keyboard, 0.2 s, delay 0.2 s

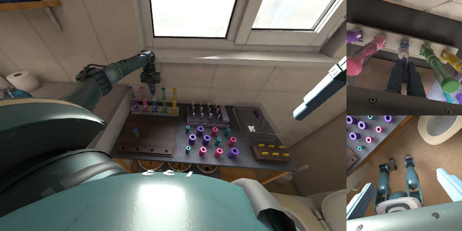R 267 137 105, 0 100 0, 85 0 -53, 110. L -130 435 622, 0 100 0, 100 0 -8, 9. Base. Head 32 47. Camera 604, 0 73 68, 100 0 0

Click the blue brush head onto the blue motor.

L> a1 f3 w1 k1 x9
